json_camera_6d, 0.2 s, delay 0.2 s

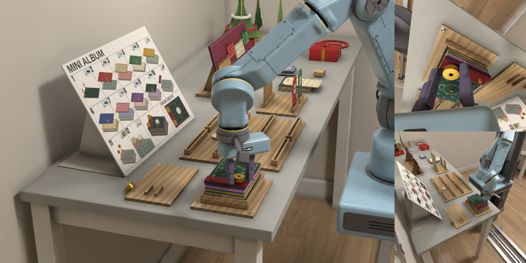R 76 97 1388, 2 93 37, -93 16 -33, 33. Camera 683, -2 -93 -38
{"arm": {"position": [0.076, 0.097, 1.388], "rotation": [0.368, 0.340, -0.866, -0.930, 0.157, -0.333], "gripper": 0.033}}

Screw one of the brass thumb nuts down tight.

{"arm": {"position": [0.085, 0.100, 1.381], "rotation": [0.948, 0.095, -0.303, -0.317, 0.357, -0.879], "gripper": 0.033}}
